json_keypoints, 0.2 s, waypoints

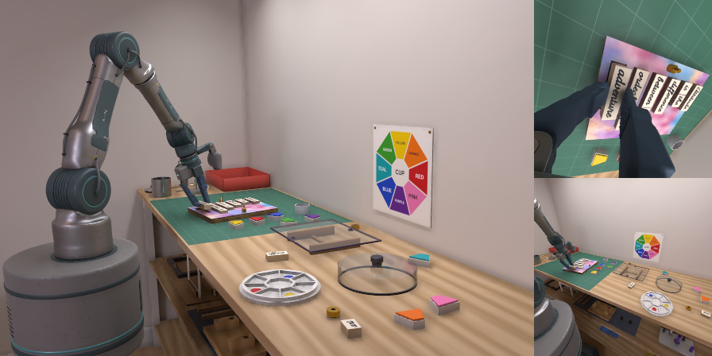R 475 246 55, 31 0 -95, 95 6 31, 24. Base. Camera -117 -1387 414, 45 88 -16, 89 -46 -3
{"arm": {"points": [438.1, 246.5, 169.3, 454.1, 245.1, 48.4, 495.5, 247.6, 61.7]}, "base": [0.0, 0.0, 0.000]}

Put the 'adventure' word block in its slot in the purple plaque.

{"arm": {"points": [438.6, 247.2, 161.1, 458.5, 246.1, 41.5, 492.0, 248.1, 52.2]}}
